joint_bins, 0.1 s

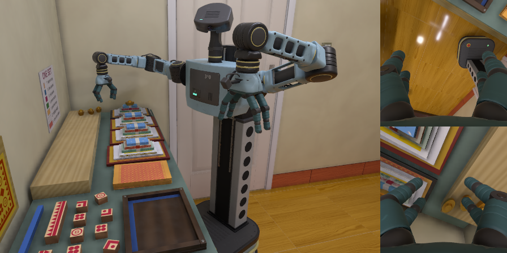R joints 76 99 -67 94 94 -101 -7, 346 -555 100, -5 2 -100, 100 5 -5, 62, tips 19 -39 131, 19 39 131, -19 39 131, -19 -39 131. L joints 11 112 9 102 -63 104 -75, 367 434 236, 0 0 -100, 0 -100 0, 112, tips 19 66 131, 19 -66 131, -19 -66 131, -19 66 131. Torso joints 621. Base. Camera 933 881 472, -60 -72 -34, -77 64 1

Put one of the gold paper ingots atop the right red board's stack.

128 114 131 102 119 126 138 140 128 128 128 128 128 128 128 128 128 128 128 128 128 128 128 128 128 128 128 255 128 128 128 128 128 128 128 128 128 128 128 128 128 128 128 128
